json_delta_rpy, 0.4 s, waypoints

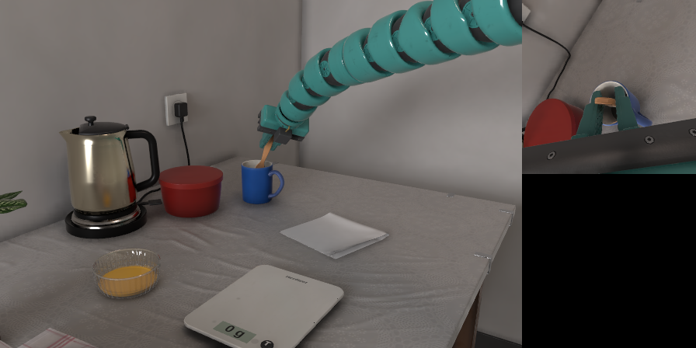R 459 -923 149, 21 -72 -66, -96 -2 -28, 17. Camera 703 227 434, -18 -94 -29, -98 19 0

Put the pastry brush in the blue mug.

{"arm": {"position": {"x": -0.5, "y": -0.2, "z": 0.1}, "rotation": {"roll": 0.2, "pitch": -0.1, "yaw": -0.2}, "grip": 0.37}}
